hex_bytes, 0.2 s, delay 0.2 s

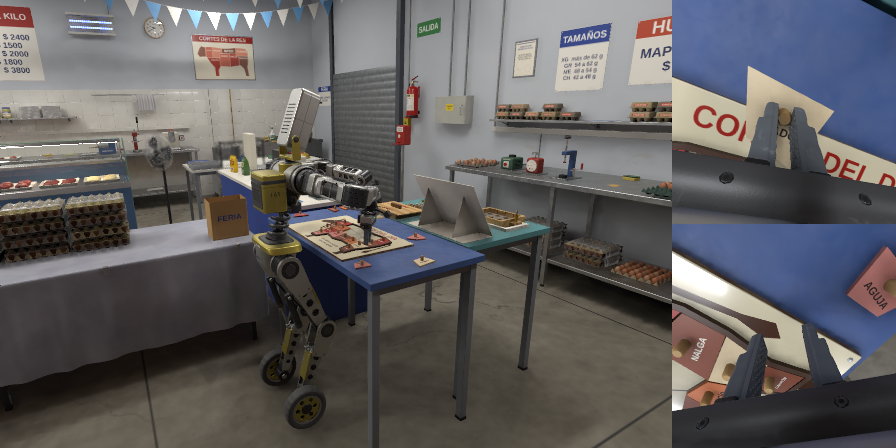R 119 557 1677, -7 100 3, -29 0 -96, 34. L 193 542 2093, 29 93 23, 62 0 -78, 12. Base. Camera 629, -1 27 96, 100 2 0

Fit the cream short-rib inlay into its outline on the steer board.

837A158467FE7B2861B015C57DE72E8027FE7F5FEE800800800
